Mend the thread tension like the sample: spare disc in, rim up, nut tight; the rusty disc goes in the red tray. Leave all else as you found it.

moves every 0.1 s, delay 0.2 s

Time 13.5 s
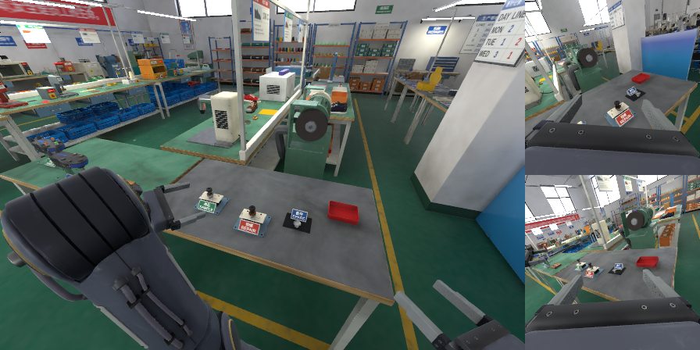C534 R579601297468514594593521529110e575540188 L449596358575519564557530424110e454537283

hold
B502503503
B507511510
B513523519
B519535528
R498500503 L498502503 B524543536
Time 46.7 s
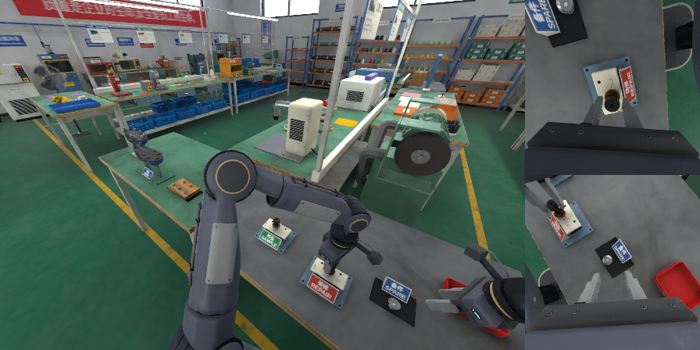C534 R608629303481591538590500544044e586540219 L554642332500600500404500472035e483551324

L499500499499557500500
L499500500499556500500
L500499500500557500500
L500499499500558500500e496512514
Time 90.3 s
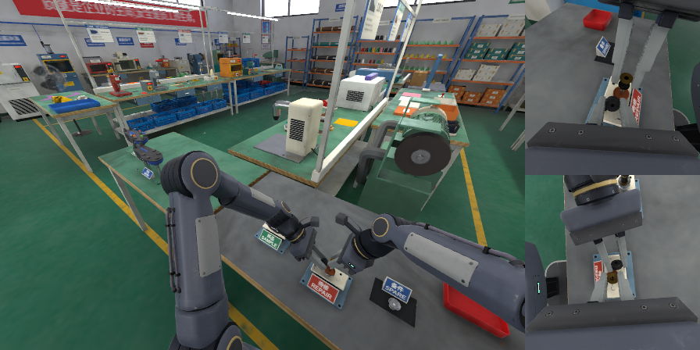C534 R553636332467591524560500580018e582546248 L552648337569566469459500409024e464554327

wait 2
R503499494 L496495501
R507500488500501500500 L490489504501499501500
R513501479500503500500 L479484512502496504500
R518502471500505500500 L469482518503492509500
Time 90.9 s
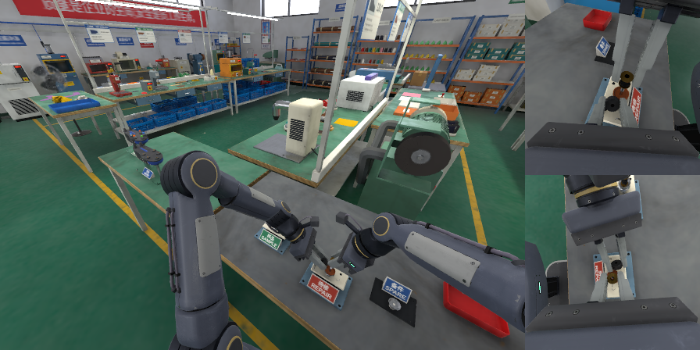C534 R554636331467591524560500580018e582546246 L550647337569566469459500409024e463552324

R524504462500508500500 L462481525505485515500
R528507457499510500500 L459481527507480519500
R528517457499511500500 L460482526509478519500
R524527463500511500500 L463483525510478518500
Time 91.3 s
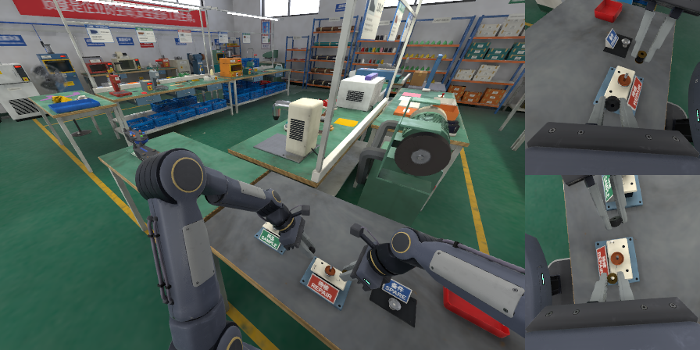C534 R563638318470591527567500574018e585542233 L537639346561577483474499403024e458544309

R516537475500510500500e511504498 L463484525511477518500
R508541486500508499500e513509514 L463483526512476517500
R503537493500505499500e511510520 L461483527512478514500
R501526497500503500500 L463484525509482510500
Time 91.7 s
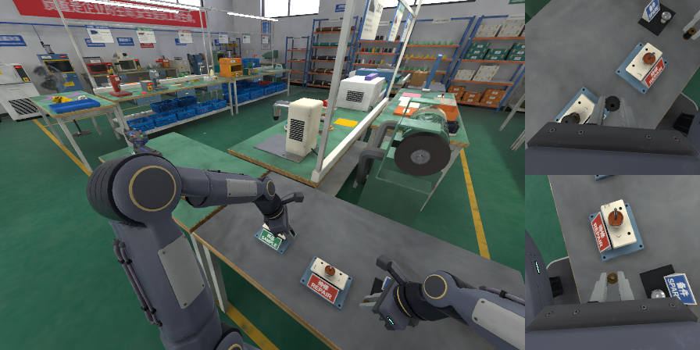C534 R572651305474591531577501563018e589543232 L521632357539591512506511401024e454539296

R500517498 L471487518506487507500
R500510499500500500513 L482492511504492504500
R500504499 L492496504
hold
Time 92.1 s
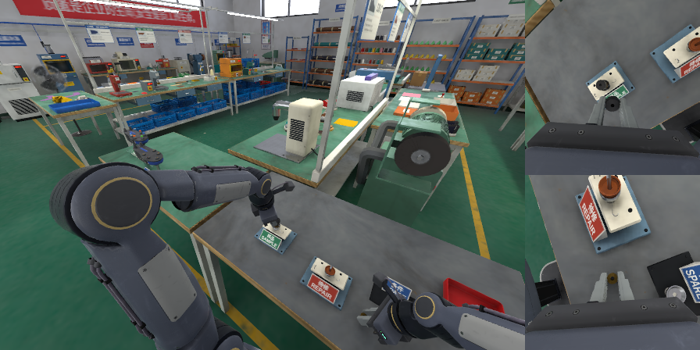C534 R572662304475591532580501560018e592546237 L507626367521593531527525407024e451539291

hold
L500500499
hold
hold
hold
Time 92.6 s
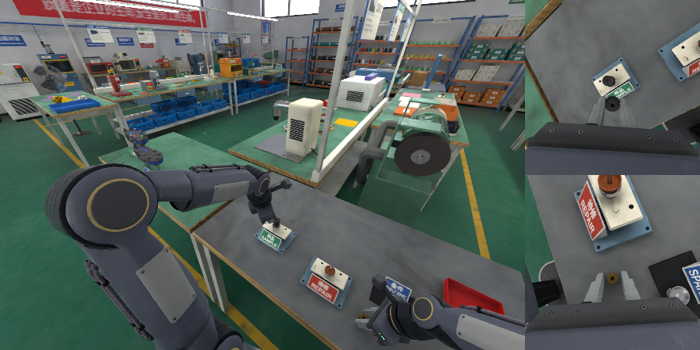C534 R572662304475591532580500561031e592546237 L506626367521593531527525407024e451539291

R500493499
R500484500
R499470501500499499500
R497458502500498497505 L500499499
R494449507500496495500
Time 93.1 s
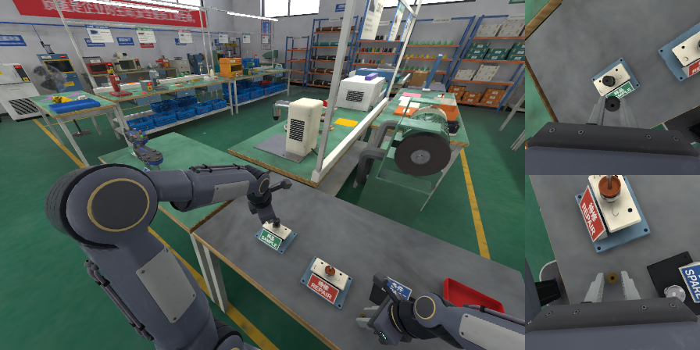C534 R572657304475591532579500561031e589544233 L506626367521593531527525407024e451539291

R489448516500494493510
R481462529500493492500
R472478541500492491510
R468493549499492491500
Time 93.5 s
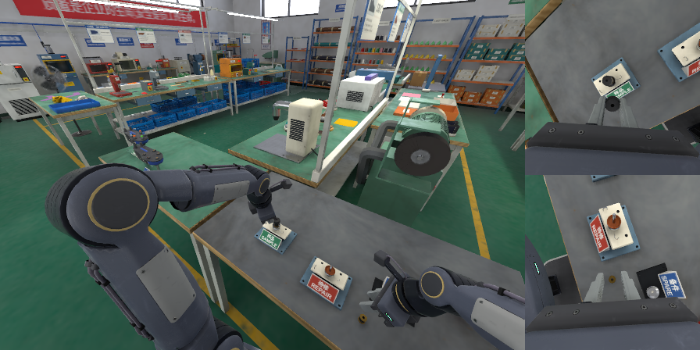C534 R569637310481593531575494566040e581539227 L506626367521593531527525407024e451539292

R469504547500493493500
R479516531500495495500
R488524517500497497500
R496526506
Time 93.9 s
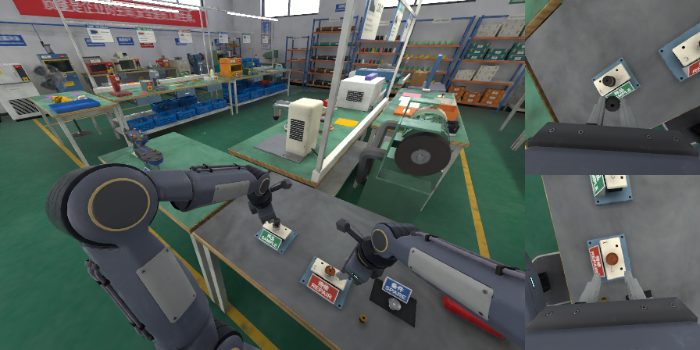C534 R555636330489595528565486574043e573542245 L506626367521593531527525407024e452539291

R499524501501499500500e503508513
R501520498
R501515498
R500508498
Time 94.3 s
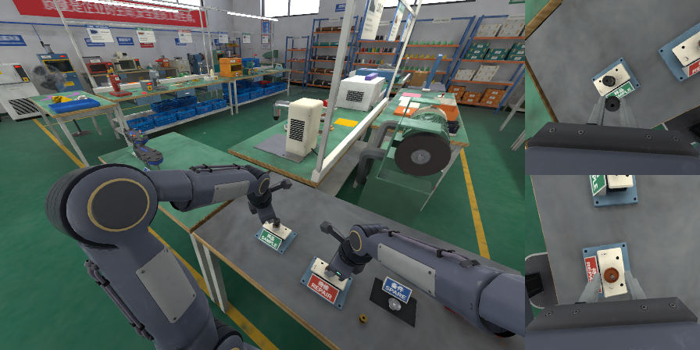C534 R554646332490595528564485575043e572545252 L506626367521593531527525407024e451539291

hold
hold
R500499499
hold
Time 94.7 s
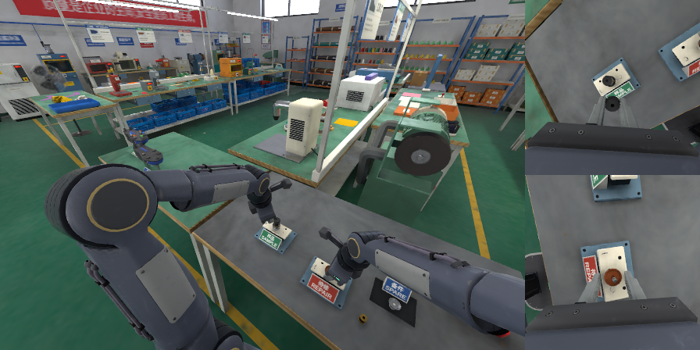C534 R554649331490595528564485575043e572546253 L506626367521593531527525407024e451539291

hold
R500500500500500500482
hold
hold
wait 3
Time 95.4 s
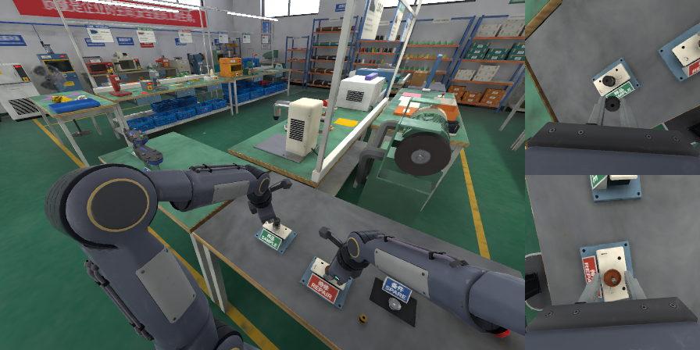C534 R554649332490595528564485575032e572546253 L506626367521593531527525407024e451539291

R500498499
R500493499
R500486499500500500494
R500478499
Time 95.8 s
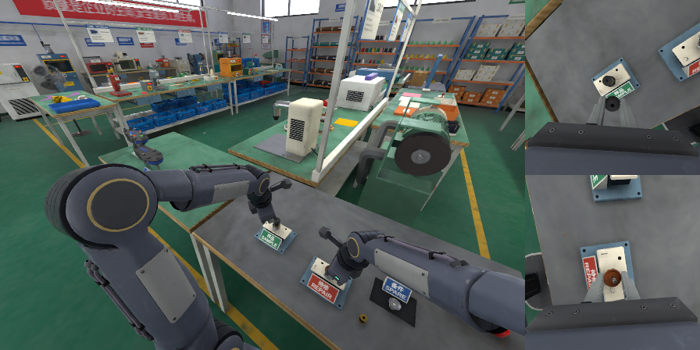C534 R554648331490596528564485575031e572546253 L506626367521593531527525407024e451539291

R500476498
R500479499
R500484499
R500491499
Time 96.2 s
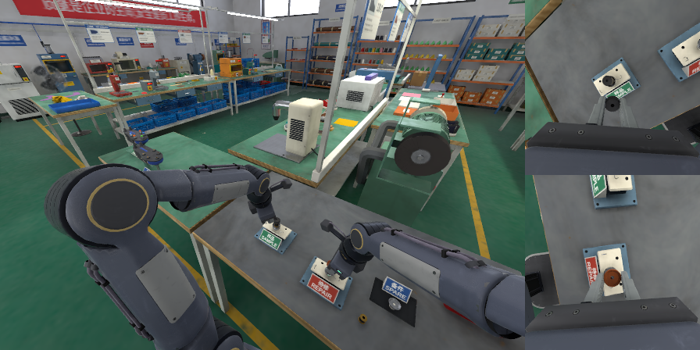C534 R554639332490595528564485575031e572544249 L506626367521593531527525407024e451539291

hold
hold
hold
R506500497501501500500
R514500496
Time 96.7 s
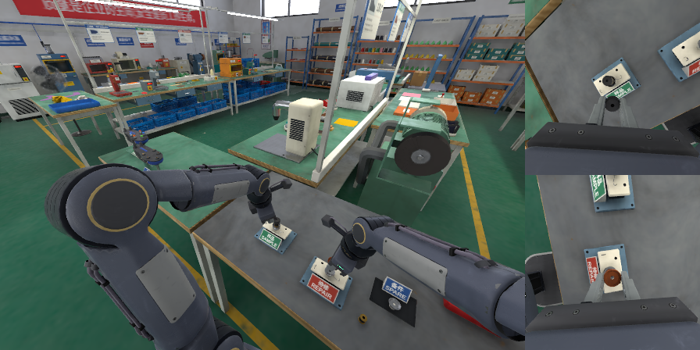C534 R554637332490596528564485575031e572543248 L506626367521593531527525407024e451539291

R526500494500502501500
R537500492500504501500
R548500489501506502500
R554500488501507503500
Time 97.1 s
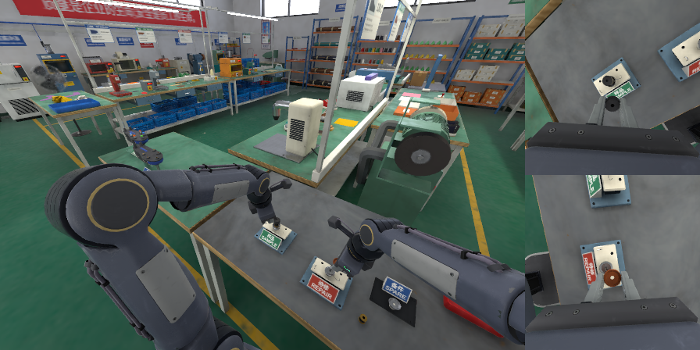C534 R562638330490595528566485574031e577543245 L506626367521593531527525407024e452539291

R556500487501507503500
R557500488501508503500
R557500488501509503500
R558500488501510503500e523507490
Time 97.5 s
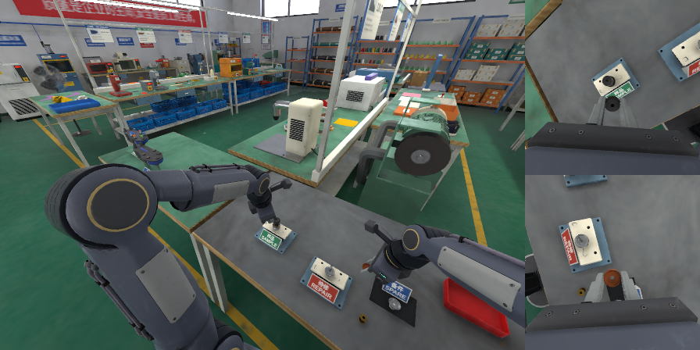C534 R585638326489594531574487566031e586544239 L506626367521593531527525407024e451539291

R557500488501510504500
R556500488502510504500
R557500488502510504500
R558501488501509504500
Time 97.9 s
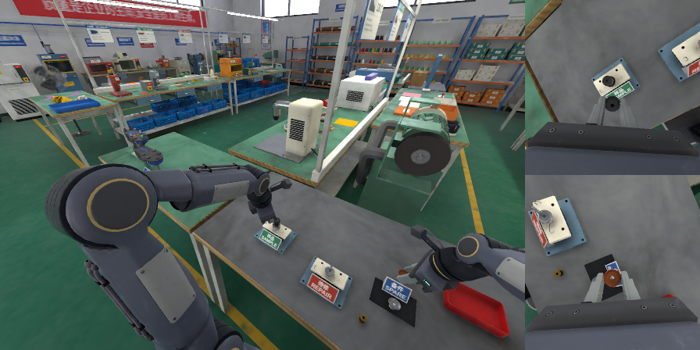C534 R609638322488593534583491555031e595547236 L506626367521593531527525407024e451539291

R556504488501509504500
R556507488501509504500
R555511488501508503500
R553516489501507503500
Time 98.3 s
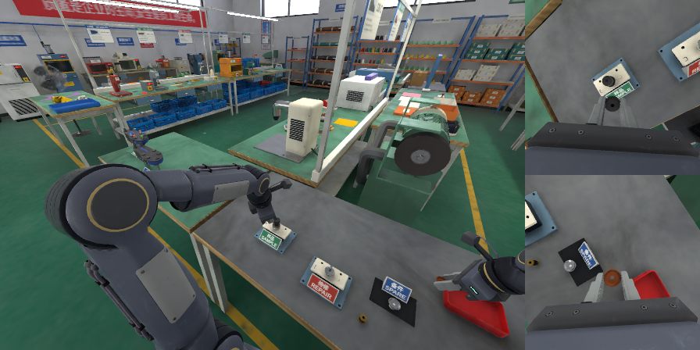C534 R637640317487592538591496541031e604553236 L506626367521593531527525407024e451539291

R543521491501506502500
R533523493501504502500
R521519495501503501500
R511513497
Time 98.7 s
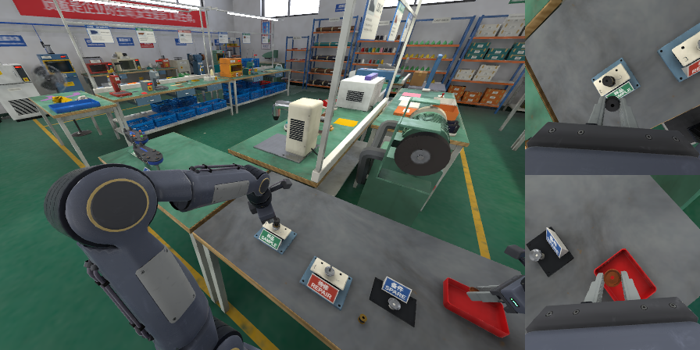C534 R654647313486591539594499534031e613563239 L506626367521593531527525407024e451539291

R504506498
hold
R499499500
hold
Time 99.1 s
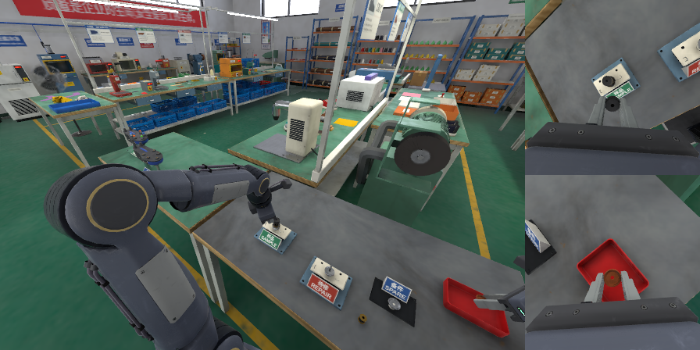C534 R659652312486591540595500532031e616566239 L506626367521593531527525407024e451539291

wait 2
R499499500
hold
R499498500
hold
R499499500
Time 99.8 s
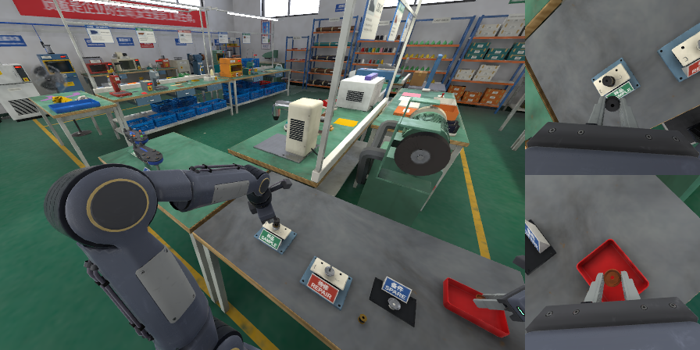C534 R659652313487591540595500532031e616566239 L506626367521593531527525407024e451539291

hold
R499502500
R499505500
R498512500
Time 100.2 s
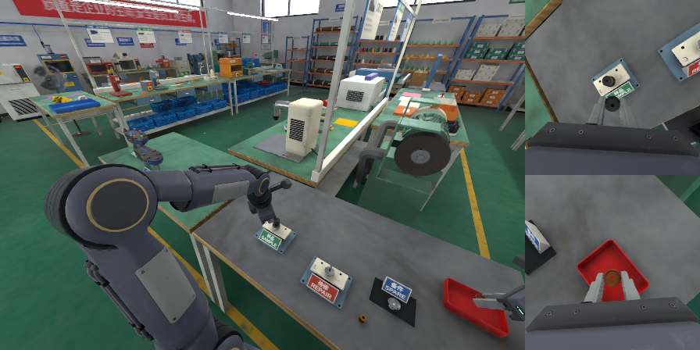C534 R659653313487591540595500532031e616566240 L506626367521593531527525407024e451539291

R498519500500499500500
R497521500
R498517500
R499509500500500500512
